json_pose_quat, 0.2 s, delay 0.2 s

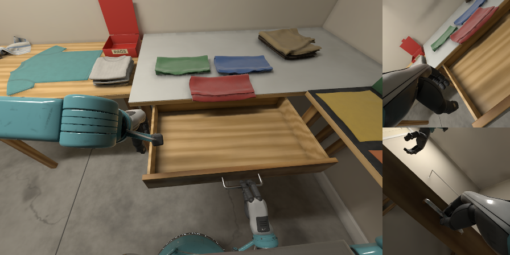R 319 -198 758, 91 0 -40, 40 0 91, 0, tips 15 45 124, 21 55 126, 4 52 124. L 421 107 922, -3 0 -100, -100 0 3, 44, tips 15 -17 124, 21 -76 125, 4 -77 125. Base. Head -5 52. Camera 172 -7 1288, 61 -5 -79, -9 -100 0
{"right": {"position": [0.319, -0.198, 0.758], "rotation": [0.387, 0.593, 0.592, 0.385], "gripper": 0.000, "thumb": [0.015, 0.045, 0.124], "index": [0.021, 0.055, 0.126], "middle": [0.004, 0.052, 0.124]}, "left": {"position": [0.421, 0.107, 0.922], "rotation": [0.011, 0.707, -0.707, -0.013], "gripper": 0.044, "thumb": [0.015, -0.017, 0.124], "index": [0.021, -0.076, 0.125], "middle": [0.004, -0.077, 0.125]}, "base": [0.000, 0.000, 0.000], "head": [-0.089, 0.909]}

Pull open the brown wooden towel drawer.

{"right": {"position": [0.322, -0.198, 0.759], "rotation": [0.386, 0.591, 0.594, 0.386], "thumb": [0.015, 0.052, 0.121], "index": [0.021, 0.048, 0.124], "middle": [0.004, 0.050, 0.123]}, "left": {"position": [0.419, 0.107, 0.923], "rotation": [0.011, 0.707, -0.707, -0.012]}}
